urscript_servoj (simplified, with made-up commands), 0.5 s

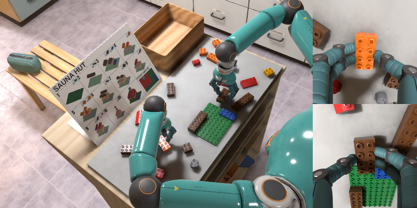R joints 121 65 -80 117 104 -86 -107, 440 -122 918, -1 0 -100, -100 -8 1, 26, tips 0 -20 145, 12 22 146, -12 22 146. L joints 119 69 -84 104 -78 84 -50, 511 187 897, 0 0 -100, -34 -94 0, 25, tips 0 22 145, 12 -21 146, -12 -21 146. Torso joints 383. Base. Camera 46 583 1951, 45 -40 -80, -77 -63 -13
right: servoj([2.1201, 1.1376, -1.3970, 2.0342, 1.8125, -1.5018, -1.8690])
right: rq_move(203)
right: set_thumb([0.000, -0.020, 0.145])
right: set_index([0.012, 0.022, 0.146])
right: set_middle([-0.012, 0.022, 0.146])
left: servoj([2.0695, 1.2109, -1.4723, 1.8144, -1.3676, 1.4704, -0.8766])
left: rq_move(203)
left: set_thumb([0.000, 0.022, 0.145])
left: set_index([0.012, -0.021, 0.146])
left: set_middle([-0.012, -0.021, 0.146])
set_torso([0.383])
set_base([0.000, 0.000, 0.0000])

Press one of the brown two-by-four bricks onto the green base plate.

right: servoj([2.2720, 0.9140, -1.4545, 1.9315, 1.8905, -1.4786, -1.0214])
right: rq_move(234)
right: set_thumb([0.000, 0.003, 0.134])
right: set_index([0.012, 0.001, 0.138])
right: set_middle([-0.012, 0.004, 0.139])
left: rq_move(233)
left: set_thumb([0.000, -0.002, 0.134])
left: set_index([0.012, -0.002, 0.139])
left: set_middle([-0.012, -0.003, 0.139])
